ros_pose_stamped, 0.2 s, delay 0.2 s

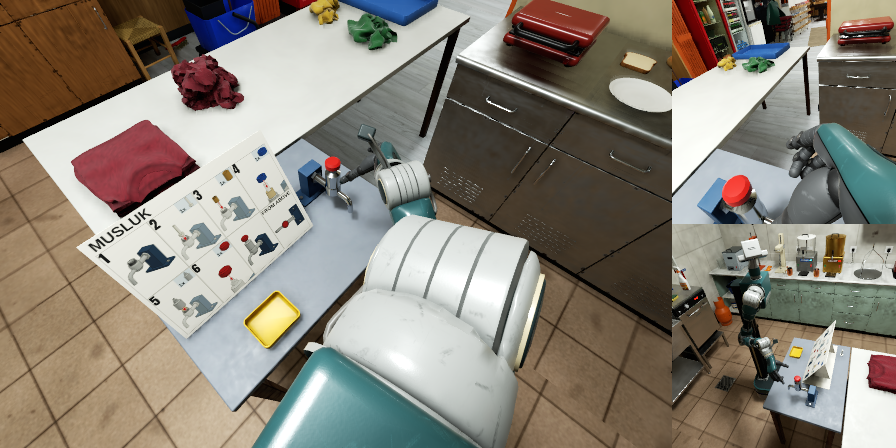R 309 -505 220, 70 -4 -71, -6 -100 0, 83, tips 15 -12 123, 18 106 124, 4 67 115, -15 74 119, -27 85 109. Base. Head -57 57. Camera 88 -63 728, 29 -45 -84, -84 -54 0
pose: {position: {x: 0.3089, y: -0.5047, z: 0.2204}, orientation: {x: 0.924, y: -0.026, z: 0.382, w: 0.013}}
gripper: {position: 0.0831}
thumb: {thumb_x: 0.0150, thumb_y: -0.0120, thumb_z: 0.1231}
index: {index_x: 0.0176, index_y: 0.1057, index_z: 0.1240}
middle: {middle_x: 0.0044, middle_y: 0.0666, middle_z: 0.1148}
ring: {ring_x: -0.0146, ring_y: 0.0738, ring_z: 0.1190}
little: {little_x: -0.0269, little_y: 0.0853, little_z: 0.1088}
base: {forward: 0.0000, left: 0.0000, turn_left: 0.000}
head: {pan: -0.999, tilt: 0.998}

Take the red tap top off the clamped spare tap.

pose: {position: {x: 0.3090, y: -0.5047, z: 0.2205}, orientation: {x: 0.924, y: -0.026, z: 0.382, w: 0.013}}
gripper: {position: 0.0722}
thumb: {thumb_x: 0.0149, thumb_y: -0.0120, thumb_z: 0.1231}
index: {index_x: 0.0147, index_y: 0.1056, index_z: 0.1242}
middle: {middle_x: 0.0064, middle_y: 0.0436, middle_z: 0.0748}
ring: {ring_x: -0.0098, ring_y: 0.0397, ring_z: 0.0673}
little: {little_x: -0.0221, little_y: 0.0396, little_z: 0.0622}
head: {pan: -0.999, tilt: 0.997}
